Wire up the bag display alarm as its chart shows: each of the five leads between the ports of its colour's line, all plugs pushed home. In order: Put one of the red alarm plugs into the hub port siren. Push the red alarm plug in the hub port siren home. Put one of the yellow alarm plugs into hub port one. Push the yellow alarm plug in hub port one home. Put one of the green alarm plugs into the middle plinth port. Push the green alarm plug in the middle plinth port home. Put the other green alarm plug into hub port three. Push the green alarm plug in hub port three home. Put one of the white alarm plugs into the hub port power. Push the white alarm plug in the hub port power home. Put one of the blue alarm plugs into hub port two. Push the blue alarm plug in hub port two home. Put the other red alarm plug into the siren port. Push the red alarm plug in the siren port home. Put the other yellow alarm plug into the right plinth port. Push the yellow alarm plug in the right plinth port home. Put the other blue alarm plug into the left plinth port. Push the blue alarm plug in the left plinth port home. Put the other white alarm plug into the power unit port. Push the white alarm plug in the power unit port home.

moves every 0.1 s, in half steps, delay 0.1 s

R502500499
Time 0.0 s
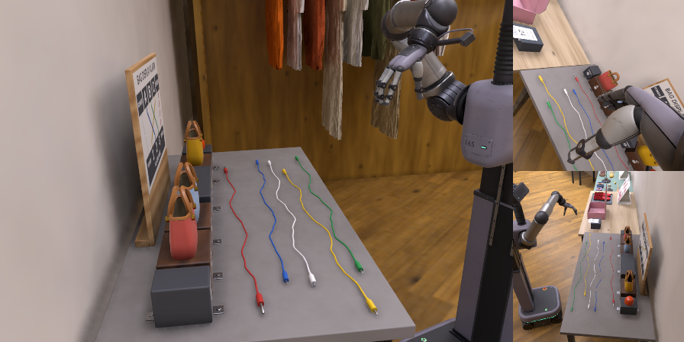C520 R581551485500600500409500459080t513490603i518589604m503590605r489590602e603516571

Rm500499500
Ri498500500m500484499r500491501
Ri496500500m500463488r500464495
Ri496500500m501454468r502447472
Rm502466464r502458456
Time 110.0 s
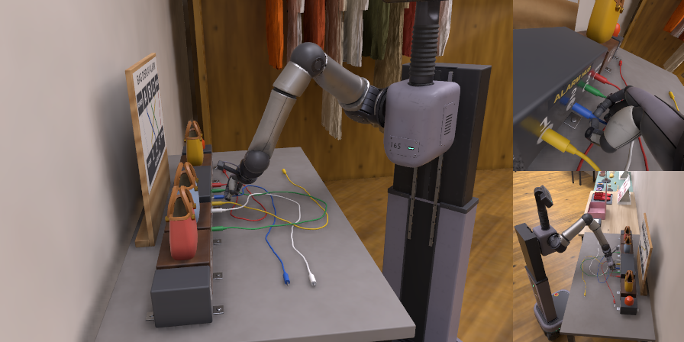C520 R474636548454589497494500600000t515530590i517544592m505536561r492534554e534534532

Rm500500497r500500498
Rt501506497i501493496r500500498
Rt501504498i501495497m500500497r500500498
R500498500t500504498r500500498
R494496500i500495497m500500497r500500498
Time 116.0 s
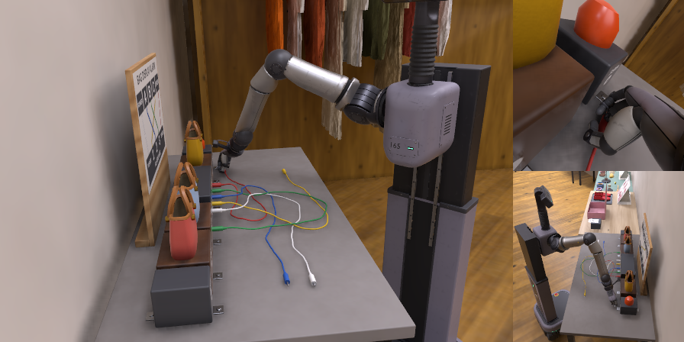C520 R464643627464593492477500597005t515527590i515552591m505536562r492534556e520541584

R538502507
R538500507
R539500508i499500501
R539500508
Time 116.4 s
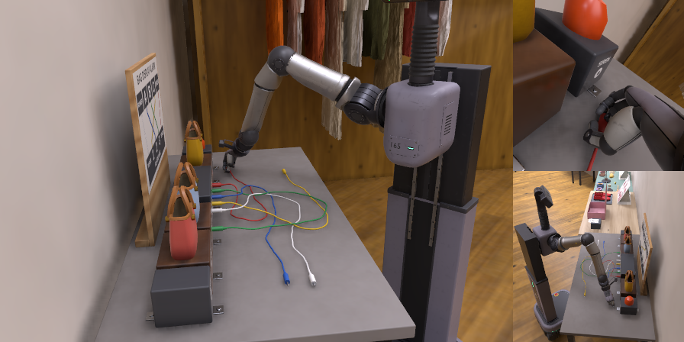C520 R469644628464593492477500597005t515527590i515552591m505536562r492534556e522539588

R538500507
R534498505t499496500i499504500
R524484503498504501500t499494501i499506500
R511470501500510503500i499506500
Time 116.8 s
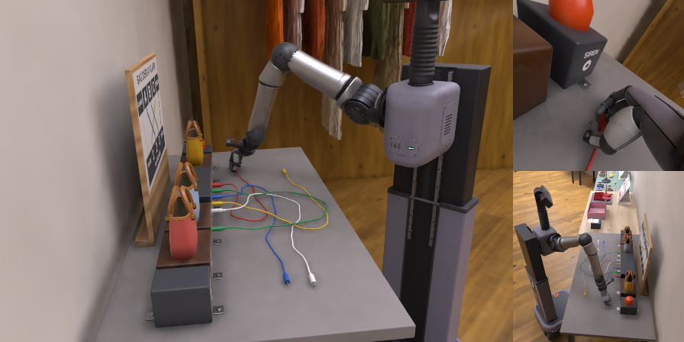C520 R475643629464593492478500597008t514524590i514555592m505536562r492534556e525537592

R505462496500528503500t500497500i500503500
R502464493500546506500t500500499i500500499e474494403
R503474492500554506500e466510378
R504482489500552506500i500499500e465526371
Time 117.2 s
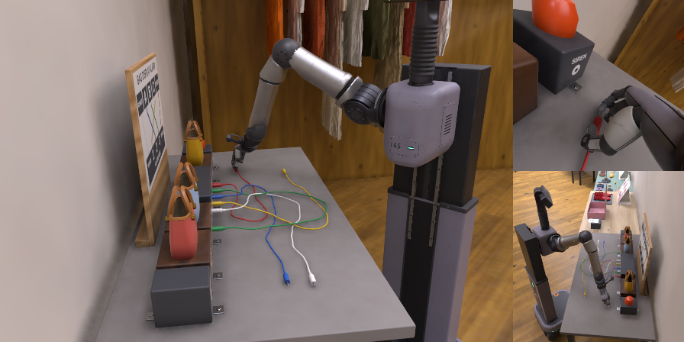C520 R476639630462592496489500599014t514521591i514559592m505536562r492534556e524534585

R504486489501548504500e474530390
R504484486501552507500e490512445
R508484485501560507500e503494500
R515486484501566507500
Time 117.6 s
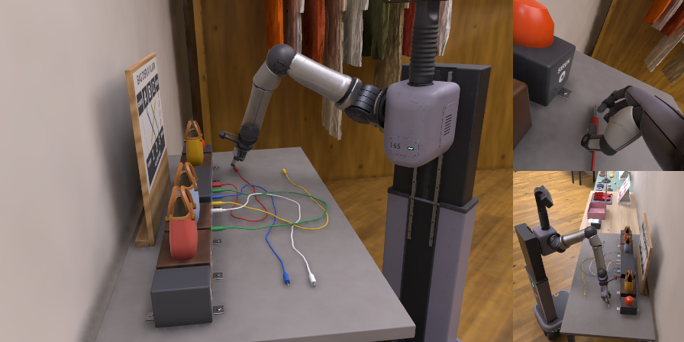C520 R476636629459591509520499598013t514521590i514558592m505536562r492534556e520537569

R521490484500570506500
R521492482501570504500
R520492480501570504500
R519494479504570505500
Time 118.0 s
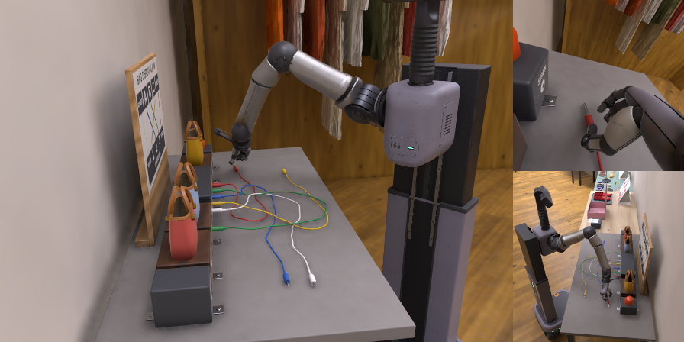C520 R479634627462589524554500584013t514521590i514558592m505536562r492534556e521536574

R517494480504570505500
R518494481505570503500
R517494483505566503500
R514496485504548502500
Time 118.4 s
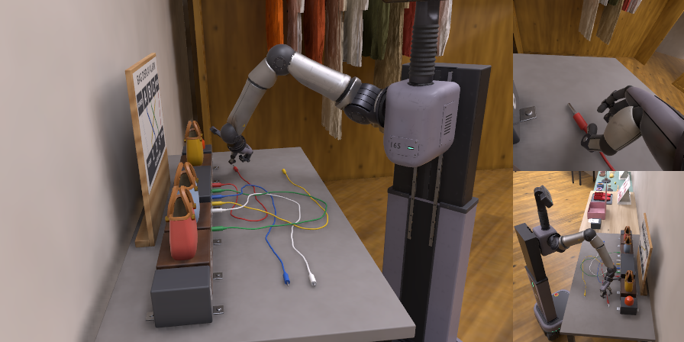C520 R482633625472588539581500558013t514521590i514558592m505536562r492534556e520539577

hold
hold
hold
hold
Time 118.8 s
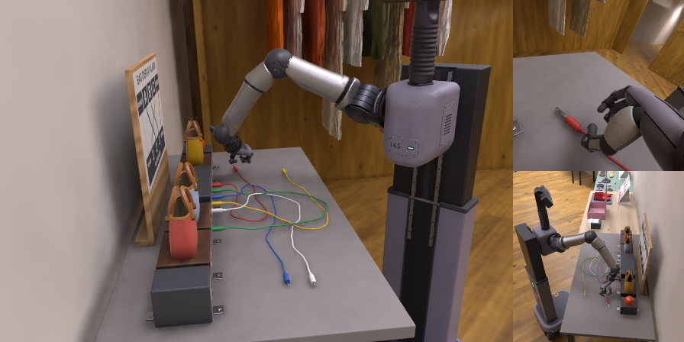C520 R483633623478587544590500545013t514521590i514558592m505536562r492534556e519541577

hold
R493512514501492502500
R485526526501486502500
R481544533501478502500
R479552531501476502500e483542502
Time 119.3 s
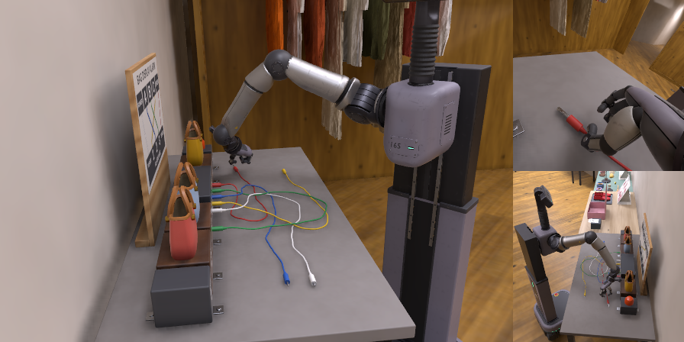C520 R482635625476587544588500548013t514521590i514558592m505536562r492534556e518544578

R487550522501482502500
R494540511
R498526504
hold
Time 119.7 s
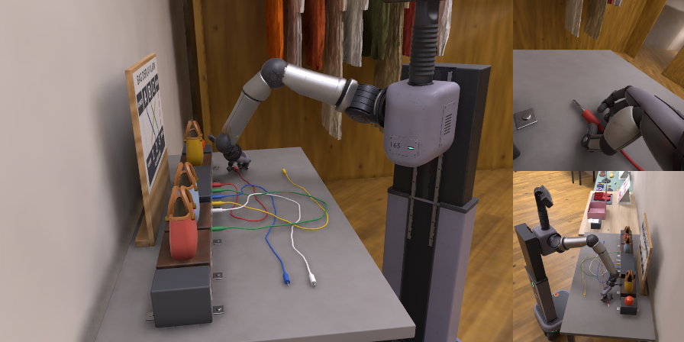C520 R479643629472586542583500556013t514521590i514558592m505536562r492534556e516549578

hold
Rt501503500i501496500
Rt501504500i501495500
hold
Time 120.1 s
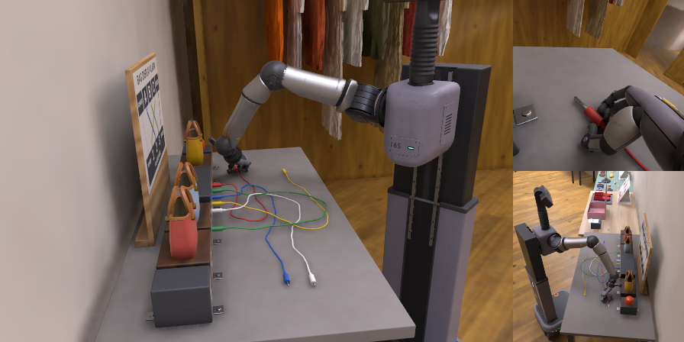C520 R479644629471586542583500556011t514523590i515555591m505536562r492534556e515550578

Rt500503500i500495500
Ri500495500
Rt499502500
Rt499499499i500499499
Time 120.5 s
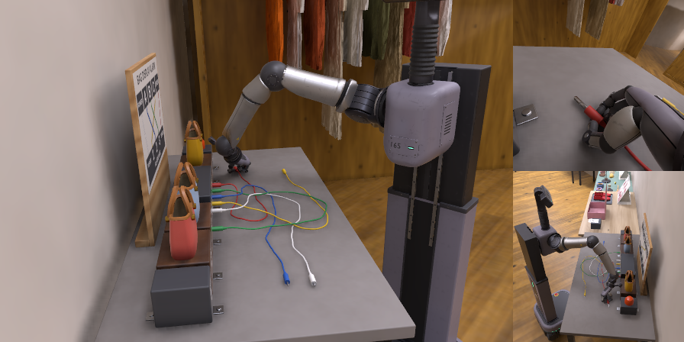C520 R479644629471586542583500556005t515526590i515551592m505536562r492534556e515550578

Rt500502498i501498498m500500498r500500498
Rt501504498i501496497m500500497
Rt500503500i500497499r500500497
Rt500501500i500498500m500500497
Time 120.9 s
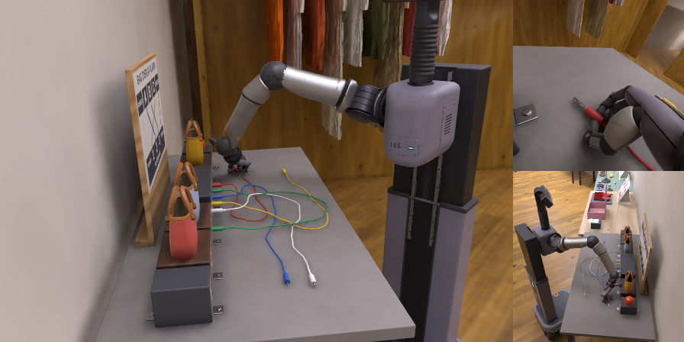C520 R479644629471586542583500556005t515526589i516550591m505537561r492534554e515550578

Rr500500498
Rt500502500m500500498r500501498
hold
R500496500
R503484500
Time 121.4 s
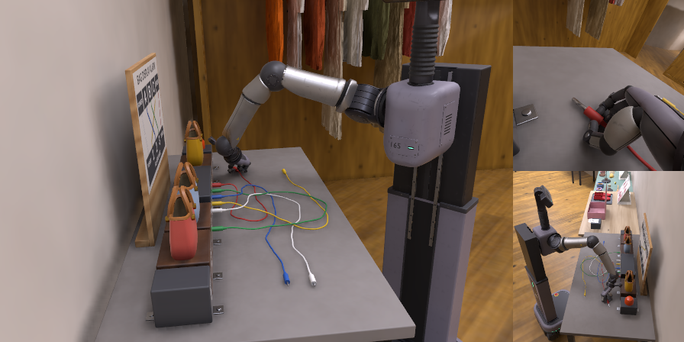C520 R479644629471586542583500556005t515526590i515550591m505537557r492535551e515550578

R506466500
R507448499
R509438498
R507450499
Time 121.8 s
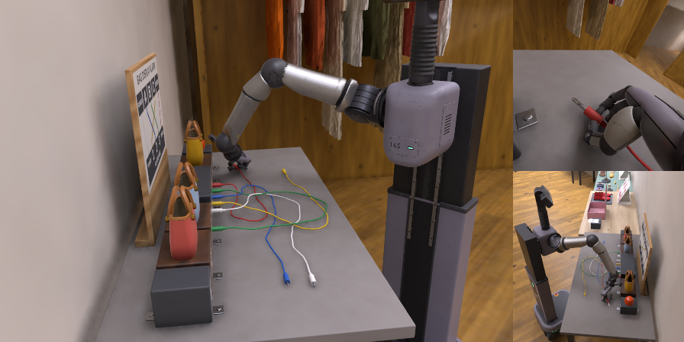C520 R479639629471586542583500556005t514526590i515550591m505537557r492535551e517544578

R506468500
hold
hold
hold
